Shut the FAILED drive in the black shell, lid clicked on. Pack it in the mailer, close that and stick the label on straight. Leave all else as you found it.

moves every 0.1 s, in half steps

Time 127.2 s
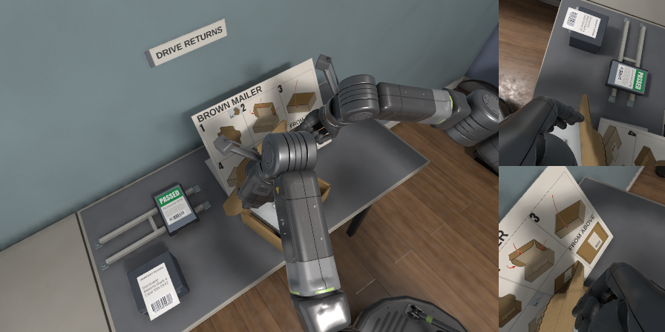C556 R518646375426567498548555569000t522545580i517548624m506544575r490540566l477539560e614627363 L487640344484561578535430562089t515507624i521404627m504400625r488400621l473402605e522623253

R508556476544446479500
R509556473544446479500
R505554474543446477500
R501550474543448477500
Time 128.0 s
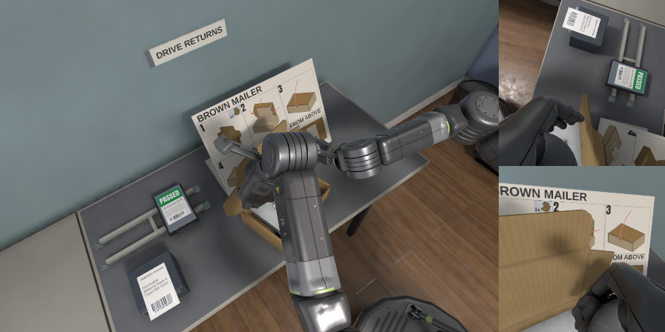C556 R518668365453588500487493599000t522545580i517548624m506544575r490540566l477539560e618632368 L487640344484561578535430562089t515507624i521404627m504400625r488400621l473402605e522623253

R482534475544446479500e492500495
R480532475544448479500e489502493
R480534475542448480500e489502493
R481534477540450481500e489502493
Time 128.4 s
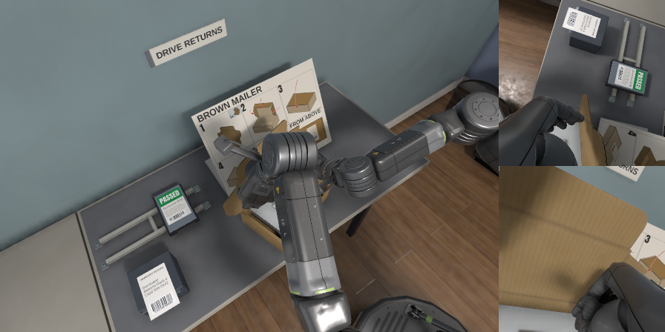C556 R514676361465593512449471581000t522545580i517548624m506544575r490540566l477539560e617632367 L487640344484561578535430562089t515507624i521404627m504400625r488400621l473402605e522623253

R483536477532460484500
R485542476525470488500
R486546480515482494500
R487552482
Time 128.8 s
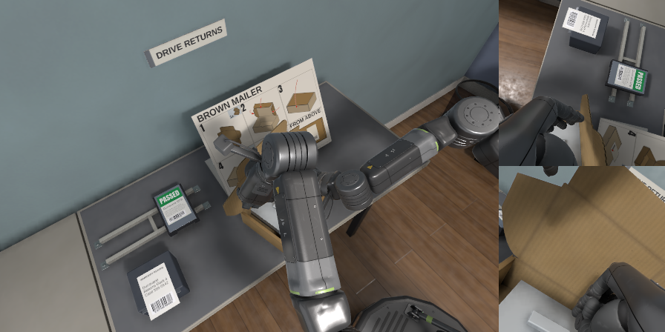C556 R511684357470593522430463561000t522545580i517548624m506544575r490540566l477539560e614634365 L487640344484561578535430562089t515507624i521404627m504400625r488400621l473402605e522623253

R491542486502498499500
R494530489
R498514494e492506495
hold
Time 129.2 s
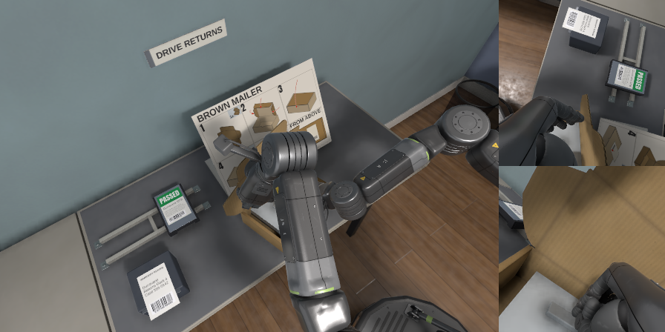C556 R509692355470593522429463560000t522545580i517548624m506544575r490540566l477539560e611638364 L487640344484561578535430562089t515507624i521404627m504400625r488400621l473402605e522623253

R502498499
R502498499
hold
hold
R500502500
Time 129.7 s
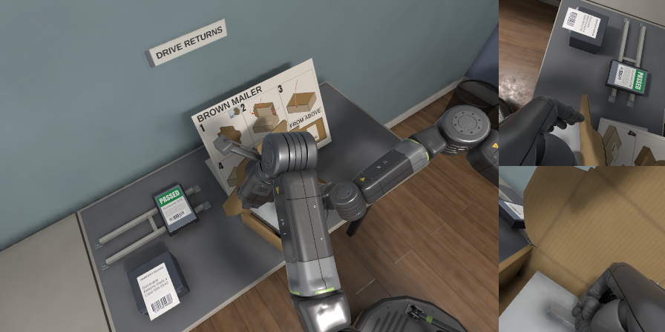C556 R509692355470593522429463560000t522545580i517548624m506544575r490540566l477539560e611638364 L487640344484561578535430562089t515507624i521404627m504400625r488400621l473402605e522623253

R500506500
R500510500
R502510499
R502510499
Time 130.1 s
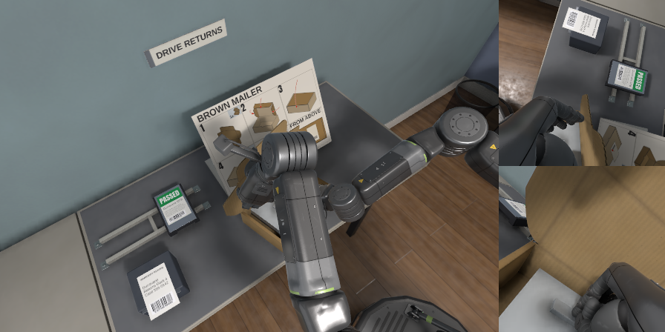C556 R509694355470593522429463560000t522545580i517548624m506544575r490540566l477539560e610639364 L487640344484561578535430562089t515507624i521404627m504400625r488400621l473402605e522623253

R502510499
R502514499
R502518499
R502522499
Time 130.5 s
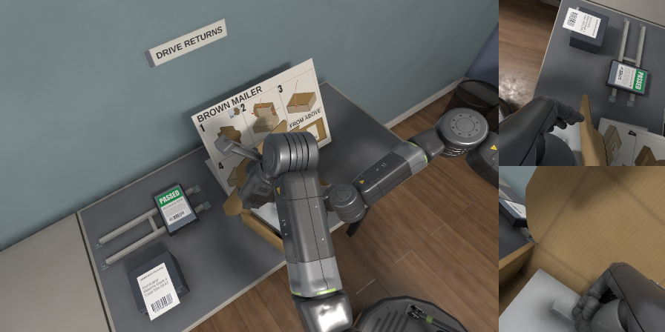C556 R509694355469592523430461560000t522545580i517548624m506544575r490540566l477539560e610640364 L487640343484561578535430562089t515507624i521404627m504400625r488400621l473402605e522623253

R502524499
R503526501
hold
Ri500498499
hold
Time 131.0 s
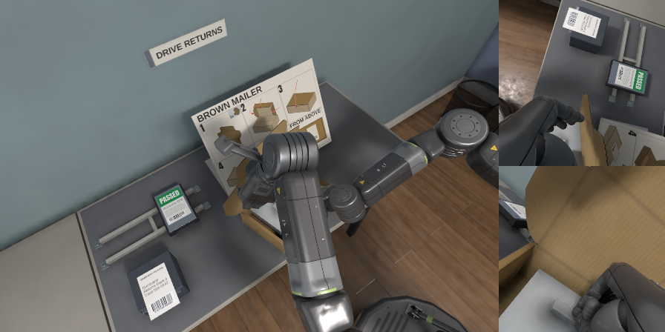C556 R509694355468592523430461560000t522545580i517548624m506544575r490540566l477539560e610640364 L487640343484561578535430562089t515507624i521404627m504400625r488400621l473402605e522623253

Ri500499500
R504528499i499500500
R504532499
R504536499i500498499
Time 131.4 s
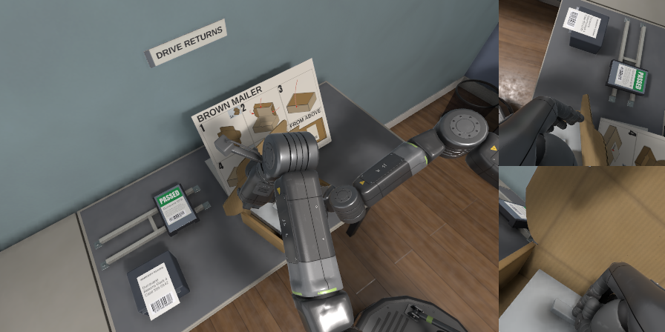C556 R509694355468592523430461560000t522545580i517548625m506544575r490540566l477539560e610640364 L488640343484561578535430562089t515507624i521404627m504400625r488400621l473402605e522623253

R504540500
R504542500i500498499
Ri500499500
Ri500497499
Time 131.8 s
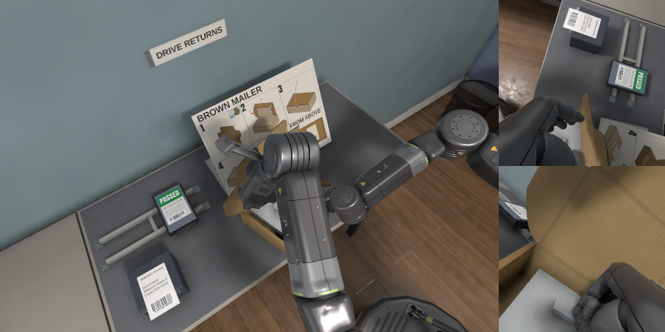C556 R509694355467592523431460560000t522545580i517549625m506544575r490540566l477539560e610641364 L488639343484561578535430562089t515507624i521404627m504400625r488400621l473402605e522623253

Ri500499499
Ri500496498
Ri500498499
R503532501i501495498
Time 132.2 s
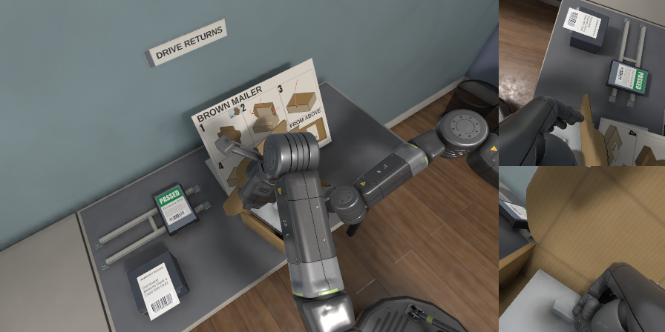C556 R509694355467591523431460560000t522545580i517549625m506544575r490540566l477539560e610641364 L488639343484561578535430562089t515507624i521404627m504400625r488400621l473402605e522623253

R503522501e497500497
R503502503i501494498e502490499
R506480504i500499499e506476500
R512452508i501492497
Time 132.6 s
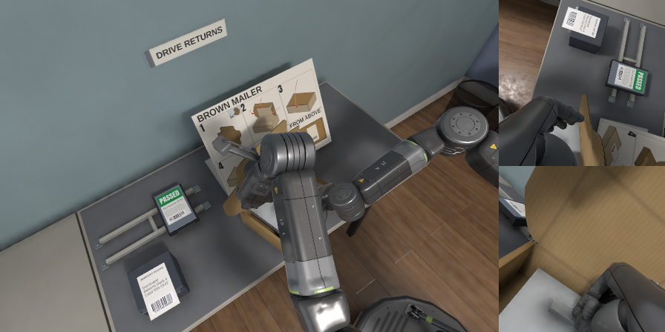C556 R509693356470593522429463560000t522545580i518547623m506544575r490540566l477539560e611639364 L487640344484561578535430562089t515507624i521404627m504400625r488400621l473402605e522623253

R518426513498502501500i501496499
R521424516491508504500i500501501
R522436519484520508500i499504502
R521448522473534512500e515482505
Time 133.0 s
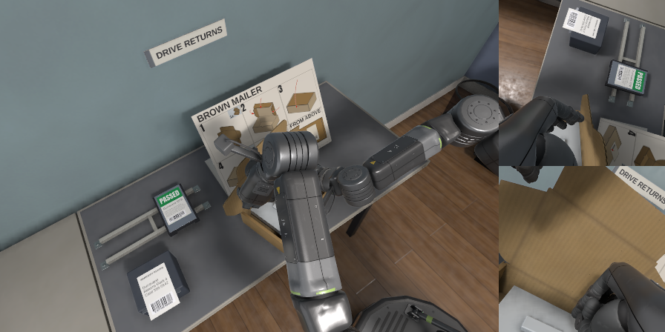C556 R513679359468593518437465569000t522544580i517547624m506544575r490540566l477539560e616633366 L487639343484561578535430562089t515507624i521404627m504400625r488400621l473402605e522622253

R522460524464544518500
R521462522458550520500
R523466521458552520500
R523464521458554520500
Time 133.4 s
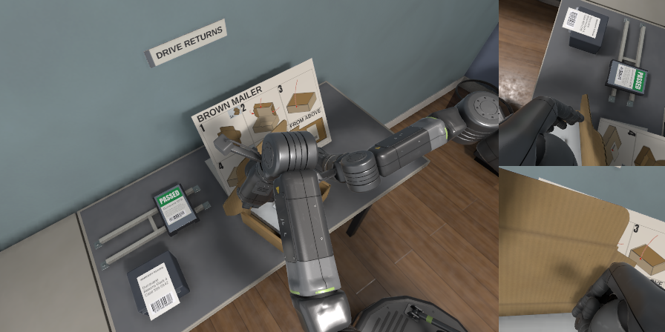C556 R517671363459591504470482594000t522544580i517548624m506544575r490540566l477539560e618632368 L487640344484561578535430562089t515507624i521404627m504400625r488400621l473402605e522622253

R521464522458554520500e503498501
R517462522456552521500e500498500
R514458520458552520500e497496497
R510454520458554520500e493496494
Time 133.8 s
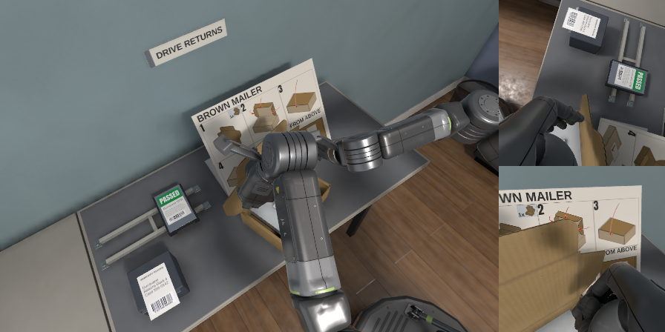C556 R519664367447585496503506600000t522544580i517548624m506544575r490540566l477539560e619631368 L487640344484561578535430562089t515507624i521404627m504400625r488400621l473402605e522623253

R503452520458552520500e488492490
R500448522456552521500
R496446523458552520500
R496444523458552520500
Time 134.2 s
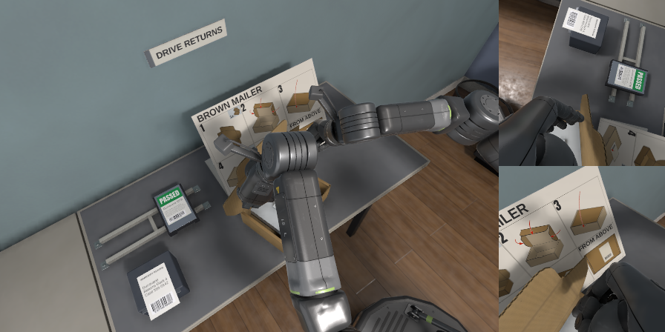C556 R518653372432573495538541583000t522544580i517548624m506544575r490540566l477539560e616629366 L487640344484561578535430562089t515507624i521404627m504400625r488400621l473402605e522622253

R493444522458554520500
R495446521460552519500 L501498497
R494450517462548519500
R497462514473534514500
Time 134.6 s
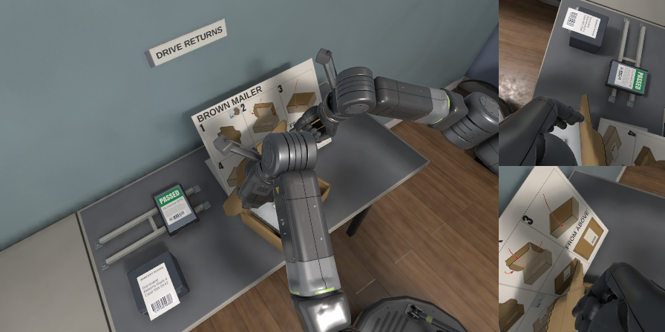C556 R517642377423563502555566552000t522544580i517548624m506544575r490540566l477539560e612627361 L487640344484561578535430562089t515507624i521404627m504400625r488400621l473402605e522622253

R499474509482522509500
R501486502491510505500
hold
R502498499
hold
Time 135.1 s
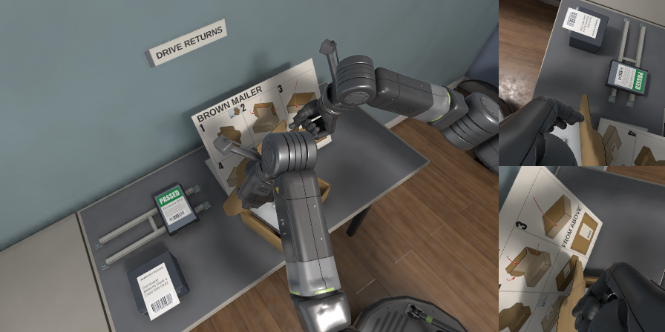C556 R516640378421561503556570544000t522544580i517548624m506544575r490540566l477539560e610625360 L487640344484561578535430562089t515507624i521404627m504400625r488400621l473402605e522623253

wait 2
Ri500501500
Rt499500508i499509503
Rt497491529i497528504
Rt495467542i497546502l501500500
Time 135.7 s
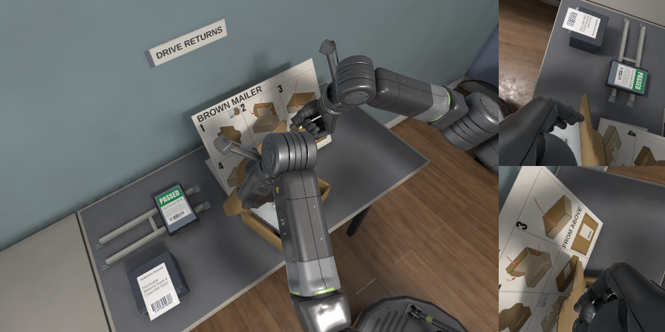C556 R516640378421561503556570545000t520541600i516563628m506544575r490540566l477539560e610625360 L487640344484561578535430562089t515507624i521404627m504400625r488400621l473402605e522623253

Rt495449533i499547498
Rt497455514i500535495l501500500
Rt499473500
Rt499489498
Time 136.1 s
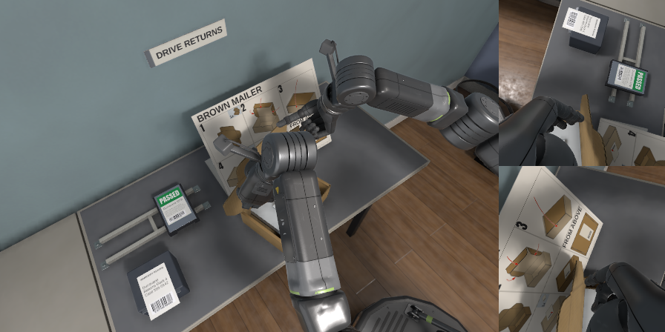C556 R516640378421561503556570545069t515491624i515605624m506544575r490540566l478539560e610625360 L487640344484561578535430562089t515507624i521404627m504400625r488400621l473402605e522623253

hold
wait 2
Li500494498m500506500r500501500
Lt500502500i498493498m500524494r500520499l500506502
Lt500504499i496491497m501547475r501549482l503532502
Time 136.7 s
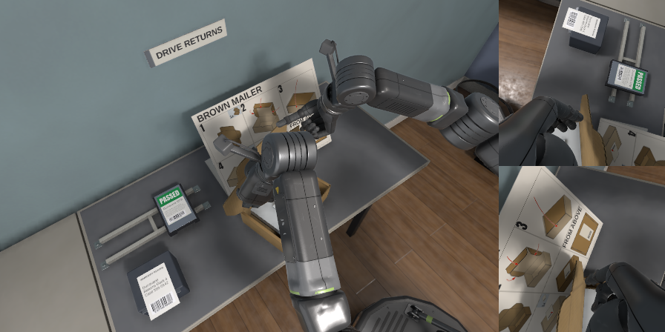C556 R516640378421561503556570545072t515488623i515606624m506544575r490540566l478539560e610625360 L487640344484561578535430562084t515508624i519401626m504417622r488413621l473407608e522623253

Lt500505499i495492497m502545458r502556457l506556482
Lm502528459r502535450l505549458
Lr501511465l502523454
Ll501503473
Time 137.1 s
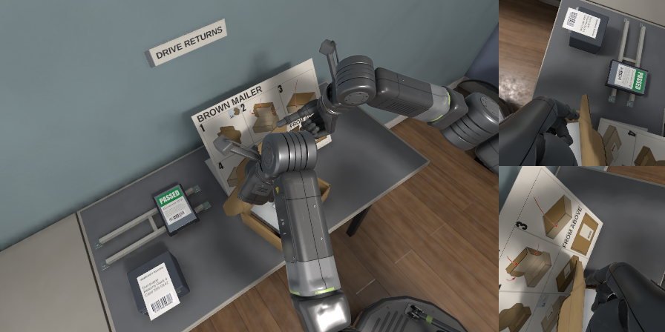C556 R516640378421561503556570545072t515488623i515606624m506544575r490540566l478539560e610625360 L487640344484561578535430562071t515512623i515396624m506456577r490460569l478462565e522623253

Lm500501496r500500495l501499493
Ll501500498
Ll500500498
R501498497500502500500 Ll500500498
R499500498 L500500500500498500500
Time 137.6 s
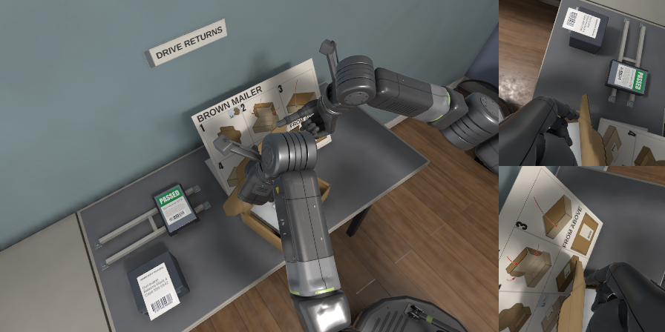C556 R516640378421561504556570544072t515488623i515606624m506544575r490540566l478539560e610625360 L487640344484561578535430562071t515512623i515396624m506456574r490460566l479461560e522623253

R498502501499506498500t500502501i500498501 L499502503500494500500t500494502i500502501
R493506505497510499500t500504501i500495501 L496506506499490498500t500492501i500505501l500499499
R488508507497514497500t500504501i500496501 L493510509499486496500
R486512508497516497500t500506501i500494501 L490512512498484494500t500497501i500503501
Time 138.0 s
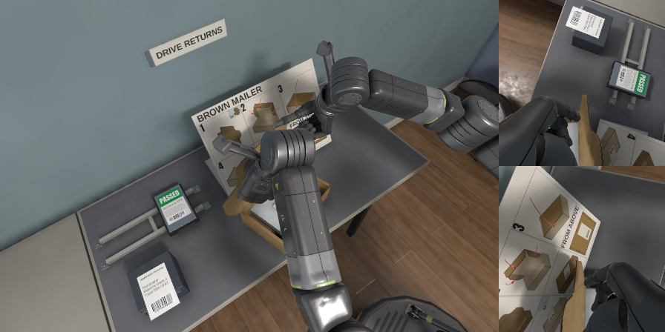C556 R515641379422562507559570540067t514491624i515601625m506544575r490540566l478539560e607625357 L486641345480562576530430565061t515504625i515401625m506456574r490460566l478461560e524623256

R483512506497518497500t500508502i500491502m500500499l501500499 L490514514497482497500t500488502i500513502m500500498r500500498l501500498
R486512508495518498500t500501500i500497500l501500500 L490512514497482497500t500497500i500503500m500501500r500500501l501500500
R487512505496518500500t500501501i500498501 L492512514499482496500t500489500i500510501m500500499r500500499l501500499
R493514503t501511502i501488501m500500498r500501498l500500498 L496512506t500482500i500516501m500500497r500500497l500500498
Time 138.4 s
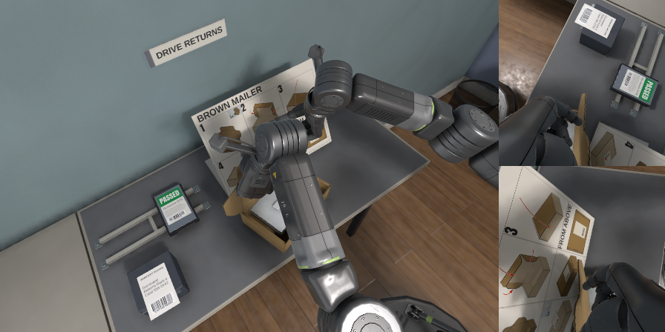C556 R511644381424564515565570530060t514495625i515596626m506544574r490540566l479539560e601625350 L483644348473564572519430569050t515497626i515408627m506457573r490460565l479461559e530623264

R500514500501502502500t500501500i500502500m500500501r500501500l500500499 L500512500503498501500t500507499i500494499m500500501r500500501l500500501
R507512497502488506500t500503500i500496500m500499500e523512534 L504512492508512504500m500500502r500500502
R511510494502476510500t500513501i501487500m500500498r500500498l500501498 L507514489510524503500t499515498i500484497r500500502l500500502
R512510493502468512500t500523502i501475500m500500497r500500497l501500497 L508510486510534503500i500495498
